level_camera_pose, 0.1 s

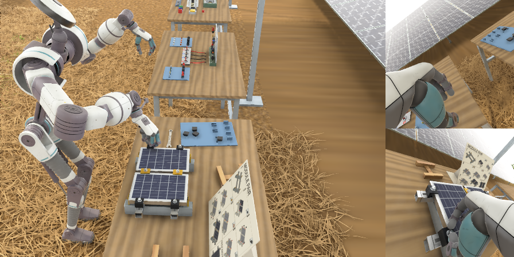R -188 1114 1475, 1 100 0, 71 -1 -71, 0, tips 18 43 134, 29 70 137, 9 56 78. L -295 944 2274, 0 100 0, -100 0 3, 40, tips 21 -28 153, 33 -89 155, 9 -88 155. Base. Camera 1232, 1 56 83, 100 -2 0
R453779619501600500571499429000t500500500i500500500m500500500 L426736819500600500400500503040t500500500i500500500m500500500 B500500500

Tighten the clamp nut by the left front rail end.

R451779618501600500570499429000t499499500 L426736818500600501400500503040 B500500499
